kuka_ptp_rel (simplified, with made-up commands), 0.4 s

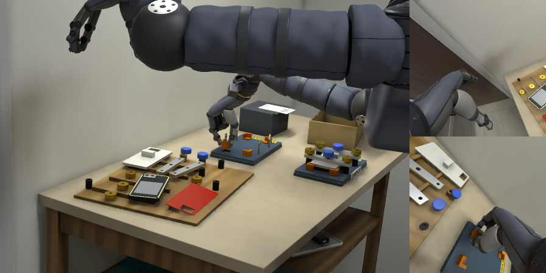R joints 14 39 8 82 30 -72 -4, 519 -534 47, -16 -11 -98, 97 -18 -14, 7, tips 16 31 124, 16 60 126, 7 45 62, -10 43 56, -22 42 51. L joints 86 13 -67 86 49 -97 62, 611 -3 358, 0 0 -100, -100 0 0, 96, tips 15 12 123, 21 -106 124, 4 -106 125, -13 -107 122, -28 -104 102. Torso joints 751. Base. Camera 72 1142 578, 28 -92 -29, -95 -30 6

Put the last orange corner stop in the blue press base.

R: PTP_REL {A1 0.03, A2 0.00, A3 0.02, A4 -0.23, A5 0.03, A6 0.17, A7 -0.15}
R: GRIP(0.0)
L: PTP_REL {A1 0.00, A2 0.01, A3 0.01, A4 0.05, A5 0.00, A6 -0.03, A7 0.02}
